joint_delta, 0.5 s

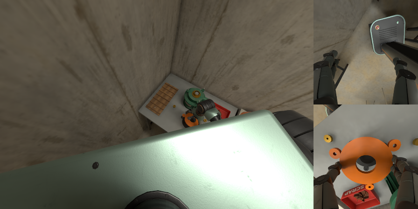R joints -25 25 111 22 -85 -6, 284 -338 105, 0 -1 -100, 97 25 0, 112, tips 0 -65 146, 12 65 147, -12 65 147. L joints -58 10 116 6 -58 80, 69 275 53, 0 0 -100, -27 -96 0, 126, tips 0 75 146, 12 -74 147, -12 -74 147. Torso joints 906. Base. Camera 110 -15 867, 42 -10 -90, -23 -97 0

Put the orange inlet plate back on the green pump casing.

R598631612648334606485t500553495i500456500m500456500 Lt500500500i500500500m500500500 B500500500
